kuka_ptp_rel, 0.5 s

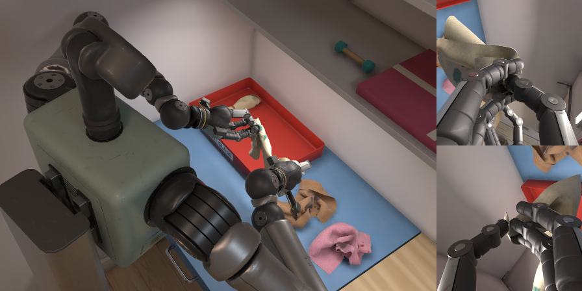R joints 17 54 -54 143 23 -74 -102, 503 -164 329, 83 10 -55, -51 53 -68, 0, tips 0 -9 144, 23 18 147, 0 8 148, -23 18 147. L joints 83 45 -107 139 -7 -66 -82, 504 10 379, 79 -43 -43, 38 -21 90, 0, tips 0 4 145, 23 7 143, 0 -13 148, -23 6 143. Torso joints 890. Base. Camera -284 -606 1349, 50 47 -73, 69 -73 1

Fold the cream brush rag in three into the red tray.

R: PTP_REL {A1 12.25, A2 -9.64, A3 -1.70, A4 -0.26, A5 -6.37, A6 -22.35, A7 -11.65}
L: PTP_REL {A1 -0.63, A2 4.53, A3 -3.04, A4 -1.64, A5 2.07, A6 8.98, A7 -4.60}
